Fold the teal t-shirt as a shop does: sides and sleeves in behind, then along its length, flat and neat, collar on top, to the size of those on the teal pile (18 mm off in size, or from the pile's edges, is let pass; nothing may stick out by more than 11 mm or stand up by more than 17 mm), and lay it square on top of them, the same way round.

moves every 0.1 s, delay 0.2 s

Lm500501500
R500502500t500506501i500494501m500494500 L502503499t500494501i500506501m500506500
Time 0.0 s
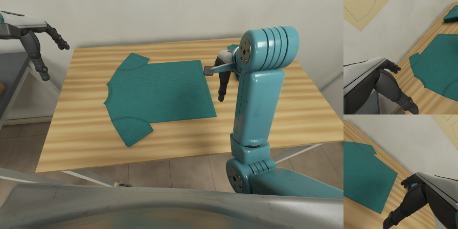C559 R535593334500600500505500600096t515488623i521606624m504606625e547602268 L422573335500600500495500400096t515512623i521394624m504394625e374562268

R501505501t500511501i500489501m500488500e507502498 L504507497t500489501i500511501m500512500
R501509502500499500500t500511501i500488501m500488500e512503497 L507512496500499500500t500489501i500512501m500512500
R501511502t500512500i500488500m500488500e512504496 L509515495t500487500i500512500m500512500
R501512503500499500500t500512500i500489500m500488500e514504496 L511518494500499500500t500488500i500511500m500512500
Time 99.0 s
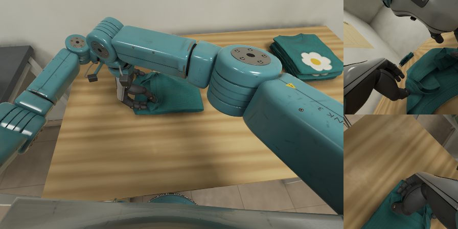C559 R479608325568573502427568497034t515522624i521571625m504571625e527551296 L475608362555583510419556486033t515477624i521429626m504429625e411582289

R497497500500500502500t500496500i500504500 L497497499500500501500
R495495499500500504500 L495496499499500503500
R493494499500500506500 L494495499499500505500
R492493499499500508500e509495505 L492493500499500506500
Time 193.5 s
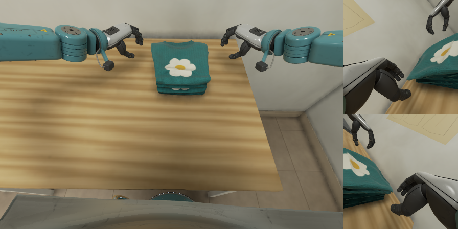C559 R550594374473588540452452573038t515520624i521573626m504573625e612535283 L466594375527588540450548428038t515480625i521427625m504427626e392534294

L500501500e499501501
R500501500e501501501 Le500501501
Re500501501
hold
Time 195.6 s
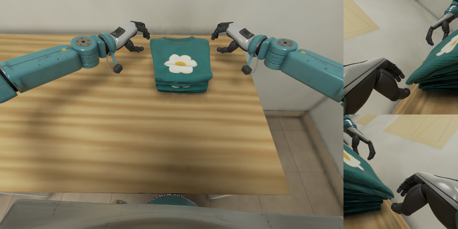C559 R542596386459574554455432559031t515524624i521570625m504570625e603565284 L472596386542574553454567442031t515476624i521430626m504430625e398565292

R496505508504499502500 L503505508503500497500
L502503504502500498500
R499501501
hold
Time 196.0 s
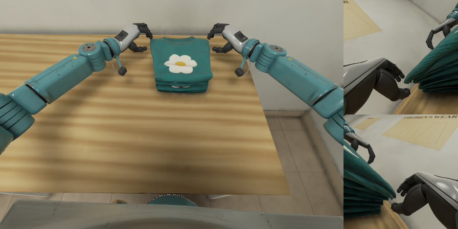C559 R540600391454567559458425552031t515524624i521570625m504570625e594573285 L474600392548567557457574448032t515476624i521430626m504430625e407576291

hold
hold
R497499504500500501500t500502500i500498500m500498500 L503498502i500501500m500501500
R495498507t500506499i500496499 L507498505t500494499i500505499m500502499
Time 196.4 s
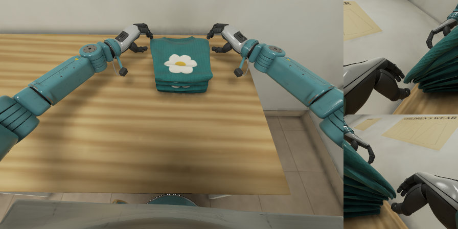C559 R539600392453566559458425552031t515524624i521570625m504570625e593573286 L474600392548566557458575449032t515476624i521430626m504430625e408578290

R493498507t500501500i500499500 L508499505t500498501i500503500m500503500
R493499506t500503500i500496500m500496500 L507500503t500493499i500505499m500503499
R494498504t500502501i500498501 L505498502t501483495i500511497m500507498
R496498502i500496500m500496500 L503497502t500497500i500504500m500504500
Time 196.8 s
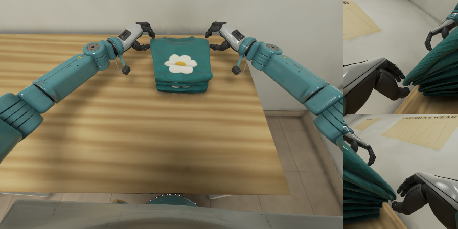C559 R538600394453566559459425552026t515527624i521567625m504568625e590573287 L476600394548566557458575449026t515473624i521433625m504431625e410577292

R497498500t500503500i500496500m500496500 L502496501t500500501m500503501
R496498499t500504500i500495500m500496500 L502496500t500502501i500499501m500500501
R496498499t500504500i500496500m500496500 L503497499t502482494i499512496m500506498
R497498499t500504500i500495500m500496500 L503498499t504467485i499522491m500512495
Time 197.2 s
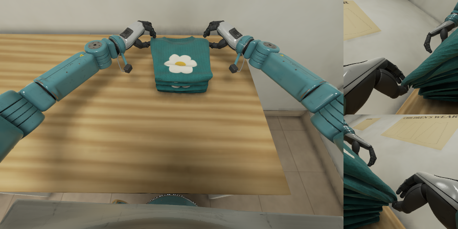C559 R535599395453566559459425552020t515529624i521564625m504564625e589572289 L478599394548566557458575449014t515466623i521438625m504436625e411576293

R497499499t500504500i500496500m500496500 L503499500t504468484i499522490m500512495
R497500498t500504500i500495500m500496500 L503499500t504472485i499520490m500509496
R497501498t500504500i500495500m500496500 L503500500i499521490m501507497
R498501499t500504500i500495500m500495500 L502500500t504472485i498522490m501507497
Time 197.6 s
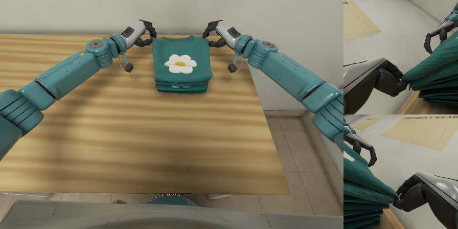C559 R534598394453566559459425551009t516534624i521558625m504558625e589572289 L479598394548566557458575449000t516458621i521443624m504444622e411576293

Rt500505500i500494500m500495500 L501501500t503471484i498524489m501508497
Rt500505500i500494499m500495500
Rt500506499i500493498m500495500 Lt503471484m500508497
Rt500508499i499493498m500495500 Lt503470483i497525488m500508497
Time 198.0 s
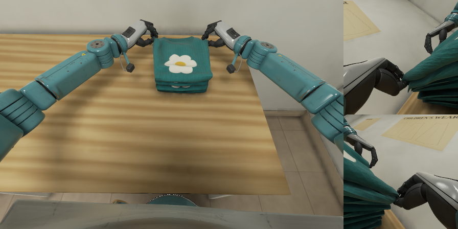C559 R533598394453566559459425551002t515537625i522555626m504554625e589572288 L480598394548566557458575449000t517456621i523442624m505445622e411576294

Rt500508498i499495498m500498499 Li497526488m500508496
Rt502524491i498484494m501493496
Rt504538481i497474487m501488492 Lt503469482i497527487m501508496
Rt506544475i495469484m501485491
Lm501508496
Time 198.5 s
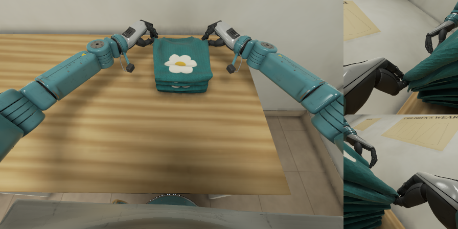C559 R533598394453566559459425551000t515538626i522553626m504551626e589572288 L480598394548566557458575449000t517457622i522442625m504447623e411576294

Rt507540477 Lm500509496
hold
R500499500 L500499500
R500496499 L500496499t504468482i497527487
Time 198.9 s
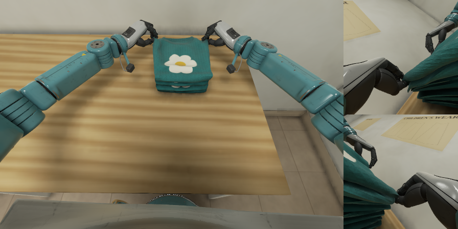C559 R533598394453566559459425551000t514542624i523552626m506546623e589572288 L480598394548566557458575449000t517457622i522443625m504448623e411576294

R500492498 L500492498
R500489497 L501489496i497527486
R500487496 L501487495t504467481i497528486m501508496
R500487495 L500487495
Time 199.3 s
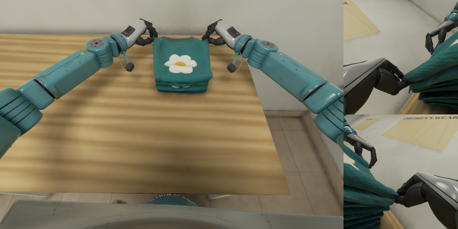C559 R533596394453566559459425552000t514542624i523552626m506546623e590572288 L480596394548566558458575449000t517457622i522443626m503449623e410574294

R500488495 L500489496
L500493498t504466480i497529485m502508496
L500498499
R500500500
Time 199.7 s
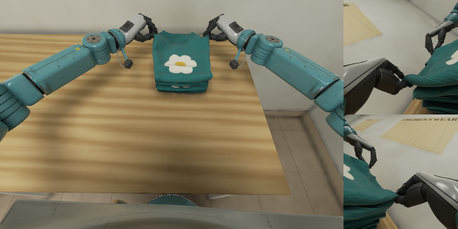C559 R533591392453566559459425552000t514542624i523552626m506546623e595569287 L480591392548566558458575449000t517457622i522443626m503450622e406570294

hold
hold
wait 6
R500497499 L500497498501500500500
R500494497 L500494497
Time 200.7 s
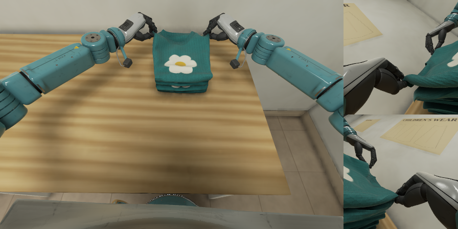C559 R533591391453566559459425551000t514542624i523552626m506546623e595568287 L480590392548566557458575449000t517457623i521443626m505450623e405569294

R500491495501501501500 L499491495502499499500
R500490494502501502500 L500489494
R500489493 L499490494502500499500
R500488494501500501500 L499489494502500499500
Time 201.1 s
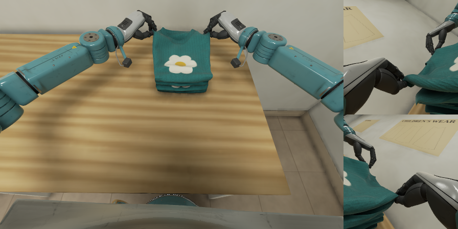C559 R533588390453565560460424551000t514542624i523552626m506546623e597567287 L480588390548565559459576450000t517457623i521443626m505450623e404569294

R500490495501500501500 L500492494501500499500
R500493496501500501500 L500493496501500499500
R500496498
L500499499
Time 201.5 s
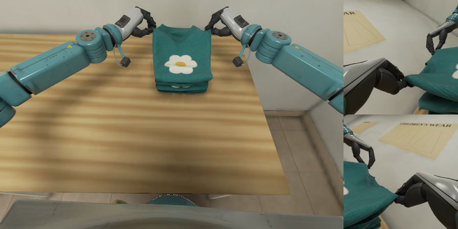C559 R533584388452563561461422550000t514542624i523552626m506546623e600567285 L480584388549563561460578452000t517457623i521443626m505450623e401568292

L500499500
hold
hold
hold
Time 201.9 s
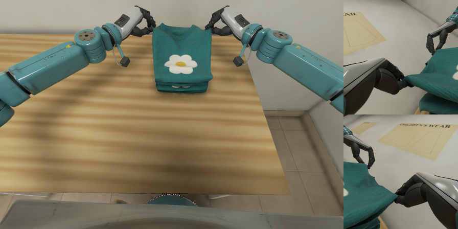C559 R533583387452563561462422550000t514542624i523552626m506546623e601567284 L480583387549562561460578452000t517457623i521443626m505450623e400568292

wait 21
R500503502 L500502501
R500505504500500499500 L500503502
R500508505499499499500 L500505503499500500500
R500510506499499499500 L500506503
R500512507499500499500 L500507504499500501500
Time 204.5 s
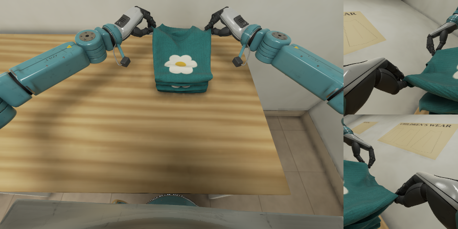C559 R533584388452563561461422550000t514542624i523552626m506546623e600567285 L480583388549562561460578452000t517457623i521443626m505450623e401568292

R500514508498500498500 L500507504499500501500
R500514508 L501507504498500501500
R500514506 L500508504
R501514505 L500507504499500501500
